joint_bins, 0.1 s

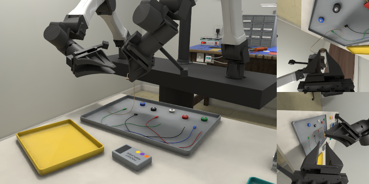R joints 25 51 73 21 30 50, 458 65 122, -10 91 -40, 14 41 90, 20. L joints 8 18 109 25 49 -26, 444 147 105, 26 -70 -66, 75 58 -31, 17. Camera 959 662 294, -69 -66 -31, -69 72 -1

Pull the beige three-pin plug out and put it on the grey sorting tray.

130 128 129 125 129 131 67 127 135 118 143 120 109 23
